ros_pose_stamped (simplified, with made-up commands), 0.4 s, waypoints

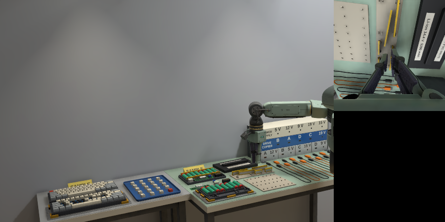R 704 -45 864, 0 0 -100, 99 -16 0, 8. Camera -548 1328 1453, 81 -56 -18, -58 -82 -6
pose: {position: {x: 0.7038, y: -0.0451, z: 0.8640}, orientation: {x: -0.762, y: -0.648, z: -0.001, w: 0.002}}
gripper: {position: 0.0083}

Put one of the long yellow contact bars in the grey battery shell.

pose: {position: {x: 0.7064, y: -0.0664, z: 0.8553}, orientation: {x: -0.791, y: -0.612, z: -0.002, w: -0.002}}
gripper: {position: 0.0092}
